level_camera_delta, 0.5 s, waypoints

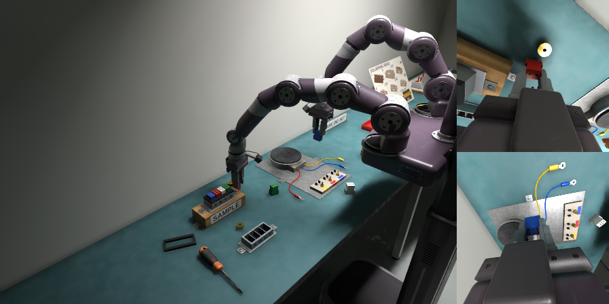R 383 657 1304, 1 100 1, 66 0 -75, 27. L 11 777 1097, 0 100 0, 51 0 86, 27. Base. Camera 817, -2 50 87, 100 4 0

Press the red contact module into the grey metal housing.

R500500500500500500473 L501434500500500500473 B500500500
